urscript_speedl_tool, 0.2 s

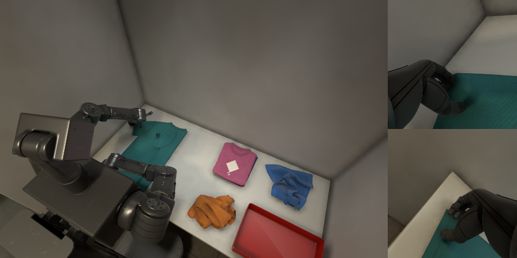R -487 1055 536, 0 100 0, -87 0 49, 28, tips 12 19 105, 18 60 106, 3 60 105, -10 60 102, -23 62 92. L -385 1055 878, 0 100 0, 75 0 -66, 38, tips 12 -15 104, 18 -65 105, 3 -65 105, -11 -64 102, -24 -65 92. Base. Camera 1069, -1 78 62, 100 1 0

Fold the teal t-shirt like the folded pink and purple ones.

speedl(in_tool([0.000, -0.012, 0.000, 0.00, 0.00, 0.00]), a=5) # right
rq_move(189) # right
set_thumb([0.001, 0.030, -0.005]) # right
set_index([0.000, -0.016, -0.002]) # right
set_middle([0.000, -0.009, 0.000]) # right
set_ring([0.000, -0.030, 0.000]) # right
set_little([0.000, -0.027, 0.000]) # right
speedl(in_tool([0.000, 0.016, -0.002, 0.00, 0.00, 0.00]), a=5) # left
rq_move(209) # left
set_thumb([0.005, -0.079, -0.020]) # left
set_index([-0.003, 0.043, -0.007]) # left
set_middle([0.000, 0.025, -0.007]) # left
set_ring([0.000, 0.005, 0.000]) # left
set_little([0.002, 0.006, 0.000]) # left
set_base([0.000, 0.000, 0.00])
